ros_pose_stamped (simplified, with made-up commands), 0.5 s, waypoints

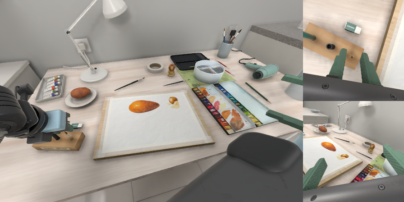R 260 -463 216, 94 34 -7, 33 -84 43, 110. L 552 99 93, 40 -12 -91, -30 -95 -1, 28. Base. Head -30 45. Camera 224 -41 437, 61 -35 -71, -50 -87 0
right_pose: {position: {x: 0.2597, y: -0.4631, z: 0.2160}, orientation: {x: 0.674, y: 0.283, z: 0.682, w: 0.034}}
right_gripper: {position: 0.1100}
left_pose: {position: {x: 0.5519, y: 0.0990, z: 0.0934}, orientation: {x: 0.965, y: -0.148, z: 0.214, w: 0.030}}
left_gripper: {position: 0.0277}
base: {forward: 0.0000, left: 0.0000, turn_left: 0.000}
head: {pan: -0.523, tilt: 0.784}

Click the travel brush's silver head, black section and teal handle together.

right_pose: {position: {x: 0.2596, y: -0.4631, z: 0.2161}, orientation: {x: 0.674, y: 0.283, z: 0.682, w: 0.035}}
left_pose: {position: {x: 0.5515, y: 0.0987, z: 0.0522}, orientation: {x: 0.965, y: -0.148, z: 0.213, w: 0.031}}
base: {forward: 0.0000, left: 0.0001, turn_left: 0.000}
